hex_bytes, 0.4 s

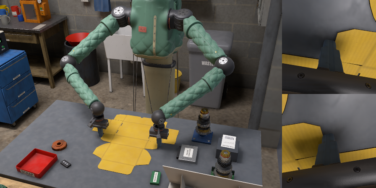R -315 1198 1517, -1 100 0, -95 -1 31, 0. L 63 1197 1396, 0 100 0, -95 0 30, 0. Base. Camera 2032, -2 51 86, 100 4 0

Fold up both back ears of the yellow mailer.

7FE7D16E6800800800FFF7F282C6EC800800800FFF800800800
